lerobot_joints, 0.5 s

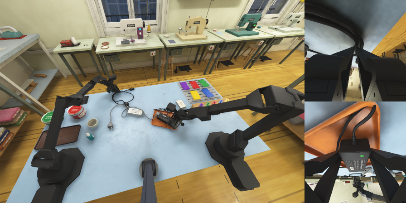R joints 56 0 138 -11 10 16, 269 -171 28, 32 41 -85, -77 63 2, 48. L joints 11 62 38 43 76 -83, 633 218 16, -2 -67 -74, 100 6 -7, 5. Camera -83 -9 665, 65 -7 -76, -11 -99 0
{"right_j1.pos": 56.1, "right_j2.pos": 0.3, "right_j3.pos": 138.5, "right_j4.pos": -10.6, "right_j5.pos": 10.0, "right_j6.pos": 15.6, "right_grip.pos": 72, "left_j1.pos": 11.4, "left_j2.pos": 61.7, "left_j3.pos": 37.9, "left_j4.pos": 42.5, "left_j5.pos": 76.3, "left_j6.pos": -82.9, "left_grip.pos": 7}

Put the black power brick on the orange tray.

{"right_j1.pos": 56.1, "right_j2.pos": 0.3, "right_j3.pos": 138.5, "right_j4.pos": -10.6, "right_j5.pos": 10.0, "right_j6.pos": 15.6, "right_grip.pos": 66, "left_j1.pos": 11.4, "left_j2.pos": 55.9, "left_j3.pos": 48.7, "left_j4.pos": 43.9, "left_j5.pos": 74.7, "left_j6.pos": -89.6, "left_grip.pos": 30}
